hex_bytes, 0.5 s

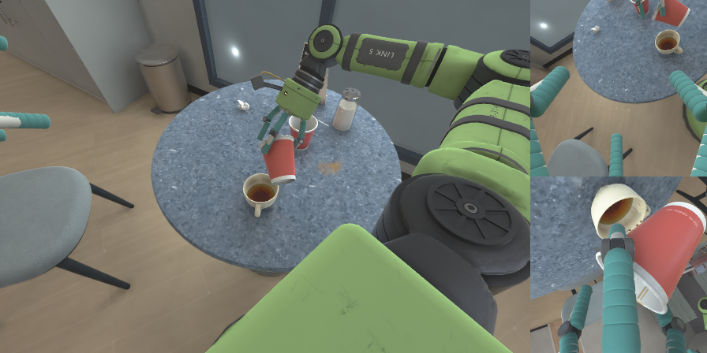R 15 405 388, -46 78 -42, 56 -11 -82, 78. L -261 159 219, 43 62 65, 83 0 -55, 102. Camera 1306, 0 80 60, 100 0 0

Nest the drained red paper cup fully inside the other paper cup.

9356BA5F1BAFA3D6A83EE800800800800800800000
